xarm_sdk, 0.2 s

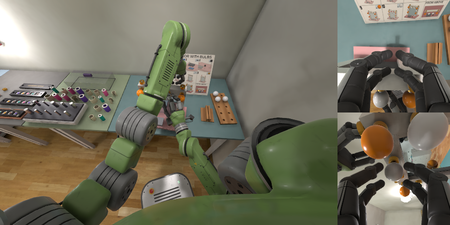R 474 -125 1036, 99 8 13, 10 24 -97, 35, tips 19 -25 147, 18 26 147, -18 26 146, -18 -26 147. L 567 -190 1078, 31 -15 -94, -43 -90 0, 4, tips 19 10 146, 18 -10 146, -18 -12 147, -18 9 146. Base. Camera 102 -21 1473, 55 -15 -82, -27 -96 0
right.set_servo_cartesian([473.6, -125.4, 1035.6, -82.6, 13.0, -83.7])
right.set_gripper_position(236)
right.move_thumb(18.6, -25.3, 146.6)
right.move_index(18.4, 25.6, 146.7)
right.move_middle(-18.4, 25.6, 146.5)
right.move_ring(-18.4, -25.9, 146.9)
left.set_servo_cartesian([567.1, -190.1, 1077.8, -179.9, -19.9, -25.6])
left.set_gripper_position(30)
left.move_thumb(18.5, 10.3, 146.3)
left.move_index(18.4, -10.2, 146.3)
left.move_middle(-18.4, -12.1, 146.9)
left.move_ring(-18.4, 8.9, 145.7)
base.move(0.0, 0.0, 0.0)

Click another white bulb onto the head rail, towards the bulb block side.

right.set_servo_cartesian([447.7, -128.5, 1030.1, -83.1, 13.2, -85.6])
right.set_gripper_position(233)
right.move_thumb(18.6, -25.8, 146.5)
right.move_index(18.4, 26.1, 146.6)
right.move_middle(-18.4, 25.4, 146.4)
right.move_ring(-18.4, -24.8, 146.9)
left.set_servo_cartesian([578.5, -176.4, 1097.8, -179.9, -20.0, -25.7])
left.set_gripper_position(31)
left.move_index(18.4, -10.4, 146.0)
left.move_middle(-18.4, -11.7, 146.4)
left.move_ring(-18.4, 10.3, 146.3)
base.move(-0.1, 0.1, 0.0)
